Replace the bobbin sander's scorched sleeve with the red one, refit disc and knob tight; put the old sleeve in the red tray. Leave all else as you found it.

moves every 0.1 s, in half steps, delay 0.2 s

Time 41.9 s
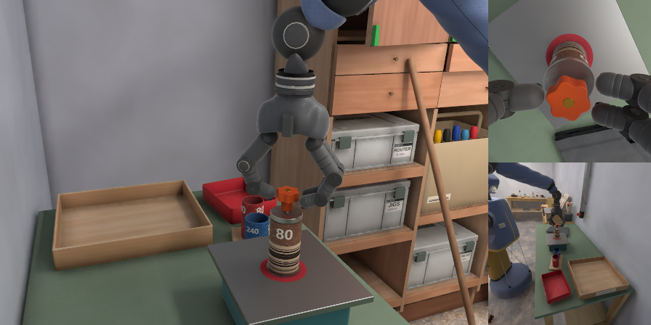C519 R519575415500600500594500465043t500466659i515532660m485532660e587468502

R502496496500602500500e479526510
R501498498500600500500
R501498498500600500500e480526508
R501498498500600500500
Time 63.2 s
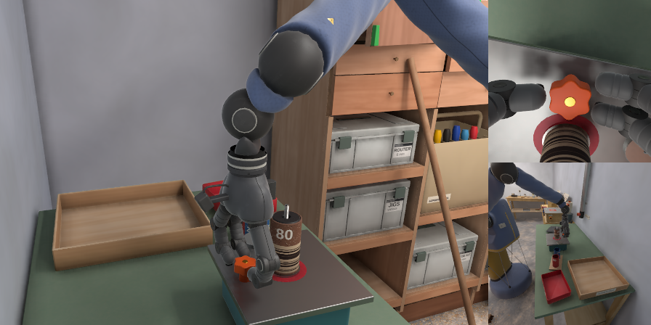C519 R502603406500600500452500588042t500467658i515531660m485532660e574477485

R501498498
Rt500505500i500496500m500496500
Rt500512500i500488500m500488500
R501498498500504500500i500488500
Rt500503498i500498499m500498499
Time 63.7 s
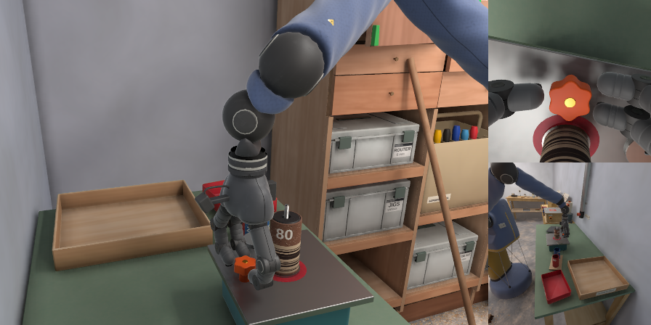C519 R502603406500600500452500588043t500467659i515532660m485532660e574477485

R501498498500504500500t500508495i500495496m500495496
Rt500515491i500489493m500490494
R503498499502498501500t500515492i500487494m500488494
R503496499502496501500t500515493i500486495m500487495
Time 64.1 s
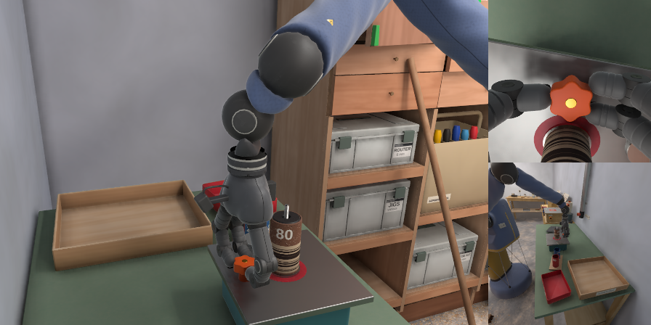C519 R502603406500600500455500589028t500474658i515526659m485525659e573477485

R501496498500494500500
Ri500486495m500487495
R501496498500496500500
R504482497
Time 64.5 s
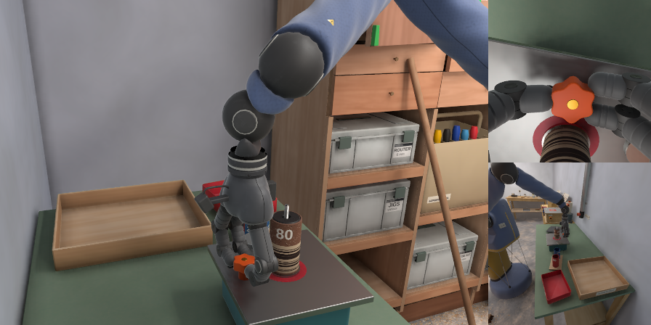C519 R502603406500600500452500588025t500477656i515525659m485524658e574477485

R504464497500502500500
R501434498500508500500
R501410498500512500500
R502394496502512501500e538456481
